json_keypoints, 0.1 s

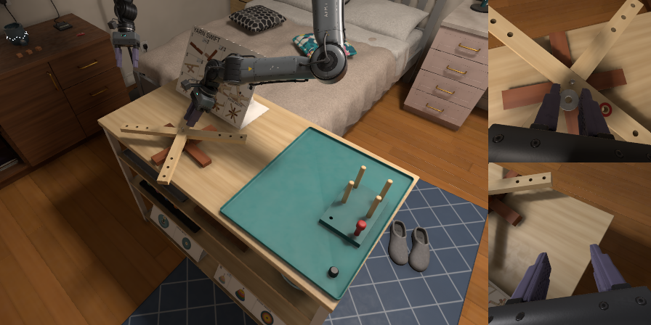R 386 -363 186, 49 37 -79, 60 -80 0, 56. L 420 36 124, 50 -28 -82, -48 -88 0, 28. Base. Camera 948 739 825, -52 -44 -74, -64 76 0
{"right": {"points": [327.6, -406.8, 280.3, 363.4, -332.0, 185.5, 409.5, -393.0, 185.6]}, "left": {"points": [360.6, 69.2, 222.4, 408.9, 15.2, 123.8, 432.0, 57.1, 123.8]}, "base": [0.0, 0.0, 0.000]}

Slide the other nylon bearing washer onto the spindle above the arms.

{"right": {"points": [327.7, -406.8, 280.3, 363.4, -331.9, 185.6, 409.5, -392.9, 185.6]}, "left": {"points": [361.4, 66.0, 222.6, 415.7, 23.1, 124.1, 425.7, 40.5, 124.0]}, "base": [0.0, -0.2, 0.000]}
